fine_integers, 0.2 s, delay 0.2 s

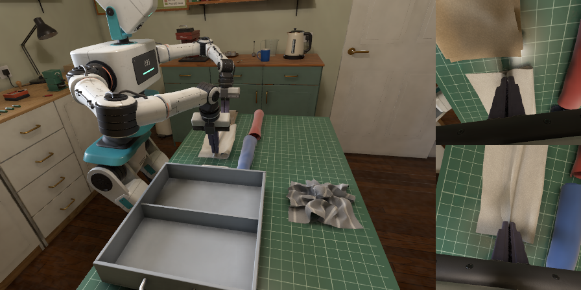R 422 -120 28, 0 28 -96, 100 1 0, 2. L 427 117 30, -1 -28 -96, 100 -2 0, 2. Base. Camera 589 -904 508, -17 85 -50, 98 17 -5
42236,-11980,2815,-20578,-20758,-2939,218,42675,11663,2987,20925,20492,-3034,182,0,0,0

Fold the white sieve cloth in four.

43383,-11711,1795,-20600,-20768,-2944,352,43290,12084,1824,20927,20525,-3004,355,-14,0,0
